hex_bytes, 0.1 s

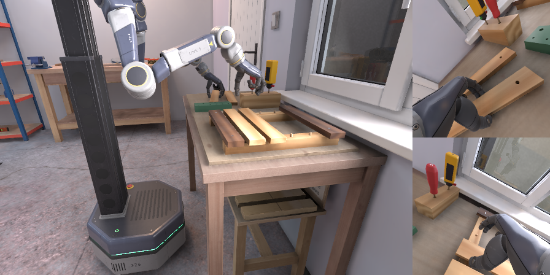R 159 167 855, -1 97 23, 99 -2 15, 66, tips 15 6 125, 24 87 126, 6 87 126, -10 40 66, -21 39 59. L 47 272 1297, 0 100 0, -100 0 7, 47, tips 15 -14 125, 24 -76 125, 6 -77 126, -10 -40 66, -22 -39 60. Base. Camera 1065, -1 39 92, 100 2 0

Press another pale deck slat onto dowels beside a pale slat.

86C81176E7F48E27F74A98008008008008008008008008008008008008008008007FD7FC808800800800AF18017EE800800815800800821801800800800800800800800800800
